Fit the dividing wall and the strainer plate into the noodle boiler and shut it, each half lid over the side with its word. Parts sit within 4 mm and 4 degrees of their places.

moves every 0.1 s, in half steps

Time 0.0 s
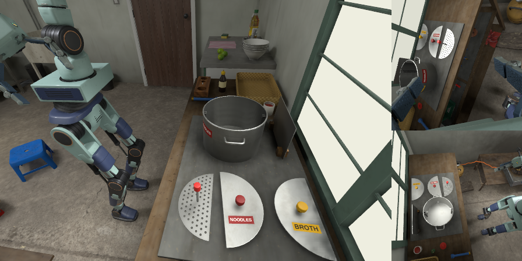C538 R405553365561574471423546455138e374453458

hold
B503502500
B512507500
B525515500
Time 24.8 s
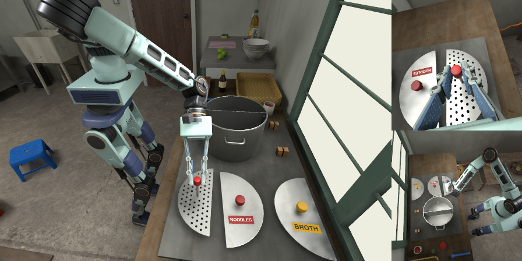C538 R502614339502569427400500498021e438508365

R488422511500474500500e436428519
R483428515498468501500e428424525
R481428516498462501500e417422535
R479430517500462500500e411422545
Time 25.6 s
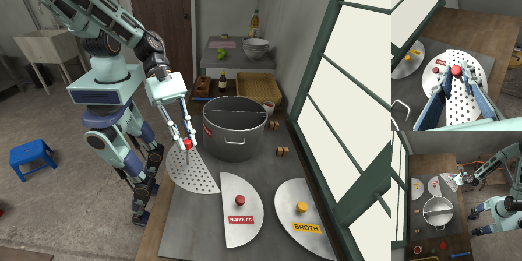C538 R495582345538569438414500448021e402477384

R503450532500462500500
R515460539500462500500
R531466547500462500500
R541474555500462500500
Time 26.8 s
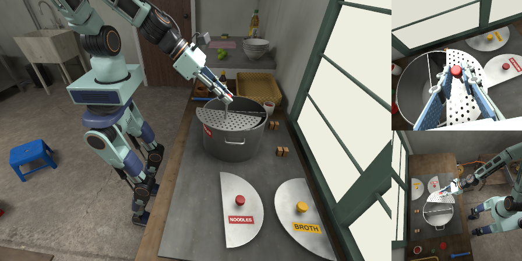C538 R528572386572568489485500401021e409469392

R556502557500472500500
R538500539500482500500
R516498519499490498500
hold
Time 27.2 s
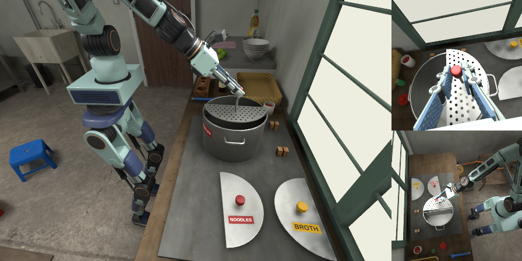C538 R537572395573568500500499400021e417469392

R499500498502500499500
R499500498
hold
R500500500
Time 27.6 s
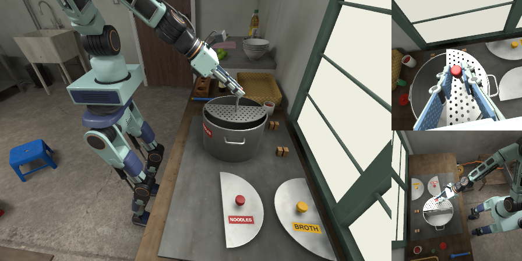C538 R537572395573568500500500400021e417470391

R499512498
R500526496
R500532496502500499500
R501532497
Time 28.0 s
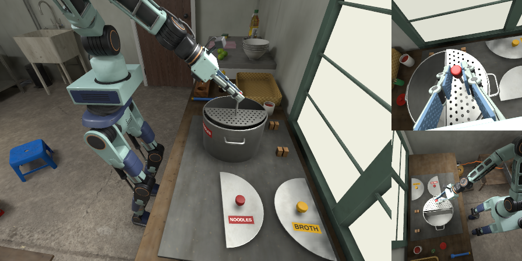C538 R537577395573568500500501400021e417475385

R499526498
R500526500
R500526500
R500532500
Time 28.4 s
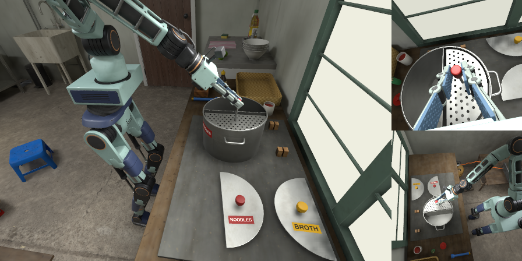C538 R537583395573568501500501400021e418482378

R500546500
R498564501
R498574501
R500572500
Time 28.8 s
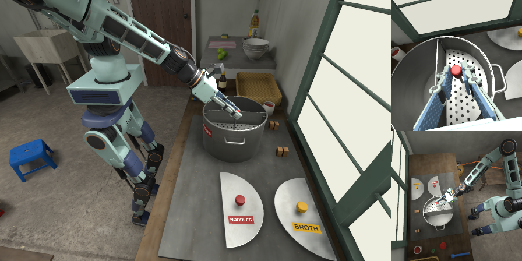C538 R537596395574568500500501400021e420497367

R501558502501498502500
R499542503
R498528501
R498518501
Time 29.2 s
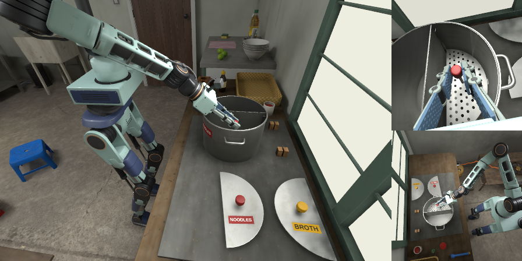C538 R537606395573568501500501400021e422508361

R500508500
hold
hold
R497500499
hold
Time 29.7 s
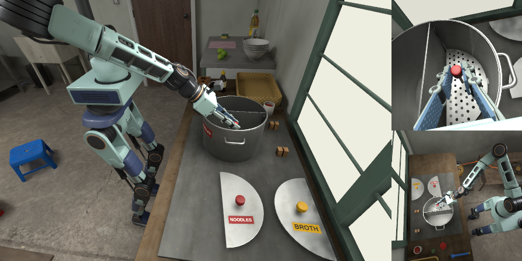C538 R537608395573568501501501400021e422509361

R496500497
R497502499500500500519
hold
hold
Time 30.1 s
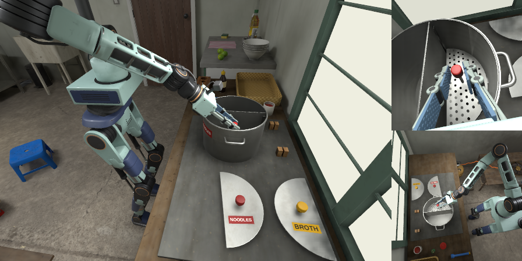C538 R537608395573568501501501400033e422509361

hold
R497496499
R496478500
R494458501
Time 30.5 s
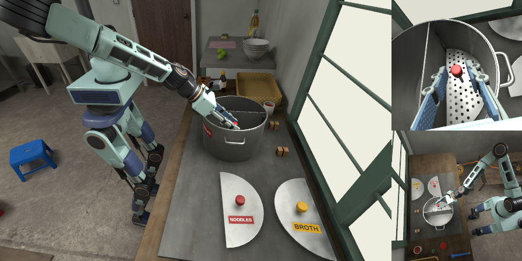C538 R536606394573568501500501400040e421507362

R492434497e480432532
R493422490500500500503e476416546
R504430476e487418549
R517448458e502432548
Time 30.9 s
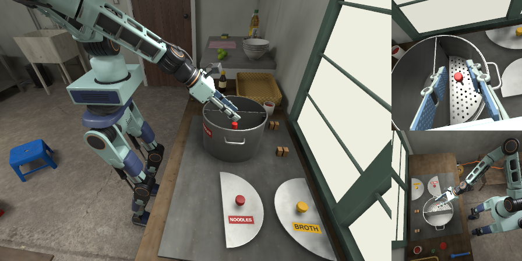C538 R535591392573568501501501400043e417491370

R533466432e519452538
R541480417499500498505e538468530
R549484406
R547488407
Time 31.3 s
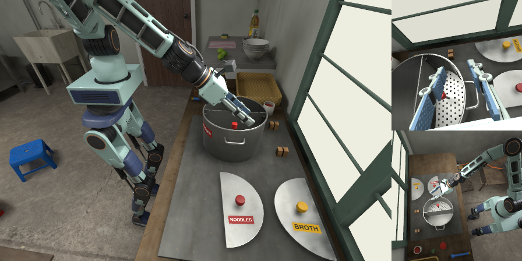C538 R544586376573568502501501400048e424483378

R549488406499500498500
R547494411499498498504
R543506416
R540516419499500498500
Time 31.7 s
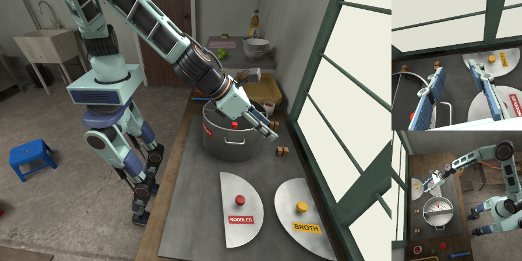C538 R554586356574568503503501400052e437484380

R538526425499500498500
R537536430499498498500
R535548436498498496500
R529558443498498496503
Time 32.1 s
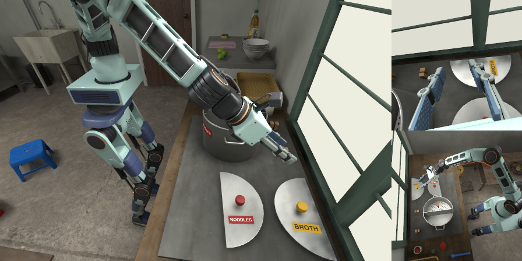C538 R562593341574567504505501400052e447497375

R525570447498498496500
R526578453498496496500
R523586457498496496500e535592480
R520586463500496496500e533594486
